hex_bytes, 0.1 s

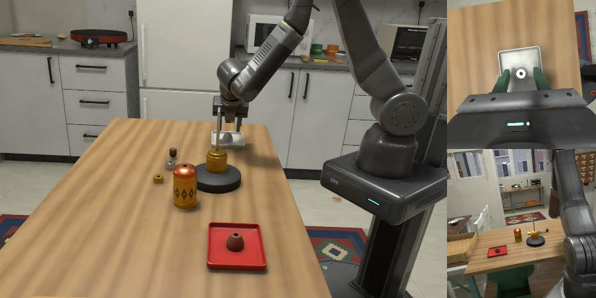R 42 397 1120, 1 88 47, 100 0 -3, 50. Camera 452, 2 39 92, 100 -6 0

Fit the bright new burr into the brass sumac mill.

7CF7FF85F8008008008B1
